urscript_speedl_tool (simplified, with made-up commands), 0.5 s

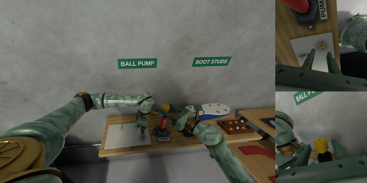R 162 341 386, -58 5 82, 82 0 58, 60. L 36 476 355, -1 100 -1, -30 -1 -95, 34. Head 35 31. Camera 562, 0 51 86, 100 0 0

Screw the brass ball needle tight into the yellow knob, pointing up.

right: speedl(in_tool([-0.001, -0.001, 0.014, 0.01, 0.00, 0.00]), a=5)
right: rq_move(115)
left: speedl(in_tool([-0.003, 0.003, 0.021, -0.01, 0.00, 0.00]), a=5)
left: rq_move(176)
set_head([0.00, 0.00])
